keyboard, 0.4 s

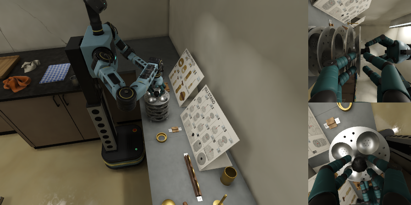R -17 734 859, 0 100 1, -98 0 19, 36, tips 18 -26 131, 19 26 131, -19 26 131, -19 -26 131. L -29 768 940, 15 1 -99, 0 -100 -1, 14, tips 19 15 131, 19 -15 131, -19 -15 131, -19 15 131. Base. Camera 945, -3 69 72, 100 5 0

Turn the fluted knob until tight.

R> q47 x1
